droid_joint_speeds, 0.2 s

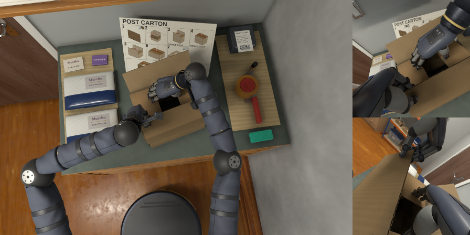R joints 91 13 -71 35 110 -89 -76, 668 -84 1047, 7 1 -100, -16 99 0, 96, tips 16 -9 123, 21 106 124, 5 107 125, -13 106 121, -28 103 103. L joints 100 19 -79 91 75 -92 95, 557 -13 1103, -13 -31 -94, -93 -30 23, 0, tips 17 -39 123, 23 -52 125, 4 -51 124, -12 -50 122, -28 -49 109. Torso joints 672. Base. Camera 352 -105 2034, 23 -1 -97, -4 -100 0

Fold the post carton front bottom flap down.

[0.00, 0.00, 0.00, 0.01, 0.00, 0.00, 0.00, 0.00, 0.000, 0.000, 0.000, 0.000, 0.000, 0.000, 0.000, 0.000, 0.000, 0.000, 0.000, 0.000, 0.000, 0.000, 0.000, -0.06, 0.00, 0.03, -0.14, 0.07, 0.06, -0.12, 1.00, 0.000, 0.000, 0.000, 0.000, 0.000, 0.000, 0.000, 0.000, 0.000, 0.000, 0.000, 0.000, 0.000, 0.000, 0.000, 0.000, 0.000, 0.000, 0.00]
